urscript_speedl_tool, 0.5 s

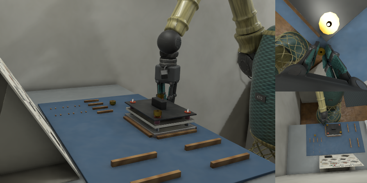R 118 311 1061, 1 100 0, -85 1 53, 20. Base. Camera 342, 1 24 97, 100 -3 0

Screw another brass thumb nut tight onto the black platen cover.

speedl(in_tool([0.047, 0.007, -0.166, 0.00, 0.01, -0.11]), a=5)
rq_move(219)
set_base([0.000, 0.000, 0.000])
